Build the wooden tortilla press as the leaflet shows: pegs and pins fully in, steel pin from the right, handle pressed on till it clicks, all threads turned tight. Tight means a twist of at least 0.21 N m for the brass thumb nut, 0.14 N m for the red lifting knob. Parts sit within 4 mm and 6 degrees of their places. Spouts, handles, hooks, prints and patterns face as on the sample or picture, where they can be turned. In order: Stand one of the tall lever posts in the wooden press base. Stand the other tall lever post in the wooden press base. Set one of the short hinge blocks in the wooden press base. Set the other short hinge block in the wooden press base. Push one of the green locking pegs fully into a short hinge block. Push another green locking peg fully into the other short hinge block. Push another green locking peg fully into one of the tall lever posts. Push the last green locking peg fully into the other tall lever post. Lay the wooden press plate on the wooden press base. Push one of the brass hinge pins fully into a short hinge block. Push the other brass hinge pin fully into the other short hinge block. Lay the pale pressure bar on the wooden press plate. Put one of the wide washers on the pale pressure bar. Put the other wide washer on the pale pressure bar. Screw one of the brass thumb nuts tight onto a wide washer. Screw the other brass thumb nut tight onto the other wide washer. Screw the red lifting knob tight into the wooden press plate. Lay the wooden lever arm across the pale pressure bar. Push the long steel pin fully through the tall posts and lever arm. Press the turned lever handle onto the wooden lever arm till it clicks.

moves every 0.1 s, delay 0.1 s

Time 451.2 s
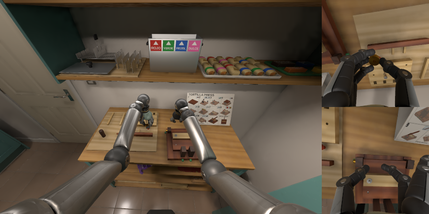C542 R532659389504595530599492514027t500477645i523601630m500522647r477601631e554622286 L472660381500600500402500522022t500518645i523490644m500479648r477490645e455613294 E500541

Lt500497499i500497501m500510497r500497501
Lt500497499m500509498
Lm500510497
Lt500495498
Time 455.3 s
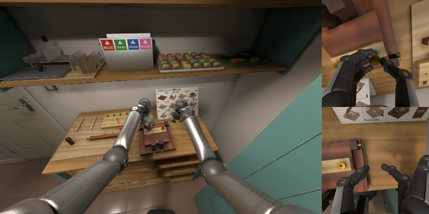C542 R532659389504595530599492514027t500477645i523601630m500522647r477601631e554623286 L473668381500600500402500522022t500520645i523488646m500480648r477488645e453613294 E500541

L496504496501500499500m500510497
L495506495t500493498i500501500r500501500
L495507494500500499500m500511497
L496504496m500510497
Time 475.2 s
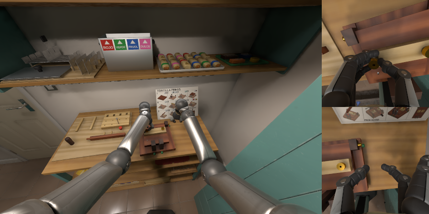C542 R532659389504595530599492514027t500477645i523601630m500522647r477601631e553623286 L472675381499600500597501476015t500514643i523499641m500481647r477485646e456614292 E500541

L500498494500556499500t500477488i500499501m500520493
L499498494500556499500
L498498494500556499500t500478489i500499501m500519493r500516494
L497498494499556499500t500479489i500499500
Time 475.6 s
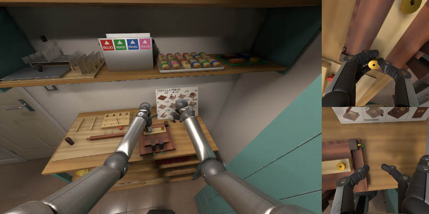C542 R532659389503595530599492514027t500477645i523601630m500522647r477601631e553623286 L473675379499600501546502411015t500514643i523498641m500481647r477485646e453618289 E500541

L496498495499555499500t500479490r500515494
L495499496499555499500t500480490i500499500
L494498496499555499500m500518493
L494498497499556500500
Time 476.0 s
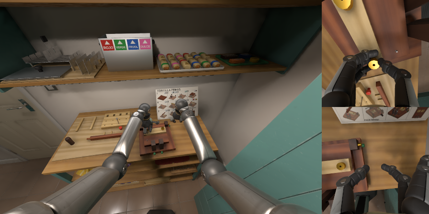C542 R532659389503595530599492514027t500477645i523601630m500522647r477601631e553623286 L472675377500600501465501406016t500514643i523497641m500481647r477485646e452618289 E500541

L494499498500556500500e493488514
L493498499500556499500
L493498499499555499500
L494498501499556500500
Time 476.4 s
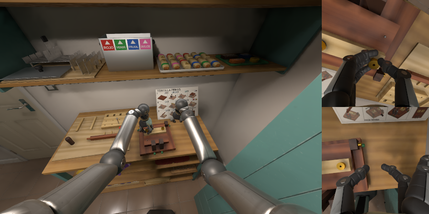C542 R532659390504595530599492514027t500477645i523601630m500522647r477601631e553623287 L471675377500600501407501463016t500514643i523497641m500481647r477485646e450616292 E500541

L494498502499556500500
L495498502499555500500
L496498503500556500500
L497498504500556500500
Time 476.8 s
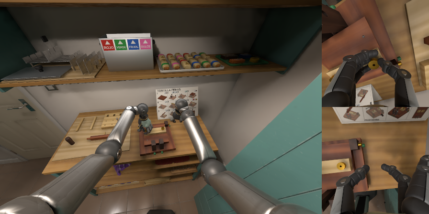C542 R532659390504595530599492514027t500477645i523601630m500522647r477601631e554622287 L469675377500600501410500544015t500514643i523497641m500481647r477485646e446608299 E500541

L498498504499556500500
L499498504499556500500
L500498504500555500500
L501498504500555500500
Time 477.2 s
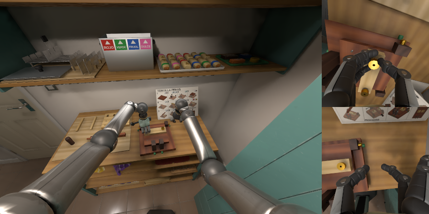C542 R532659390504595530599492514027t500477645i523601630m500522647r477601631e554622286 L468675379500600500473500596015t500514643i523497641m500481647r477485646e442598306 E500541

L502498503500556500500
L503498502501556500500e504487506
L503498502501552500500
L502498500500533500500t500481491m500519493
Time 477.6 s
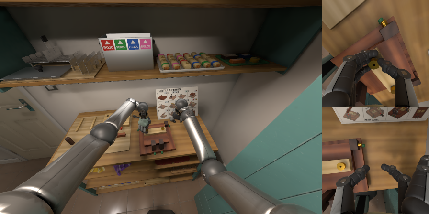C542 R532659389504595530599492514027t500477645i523601630m500522647r477601631e554623286 L469675381500600500553500585015t500514643i523497641m500481647r477485646e442592309 E500541

L500497499500512500500
L500498498
Lt500486494i500497502m500515495r500513495
Lt500490497m500511497r500509497
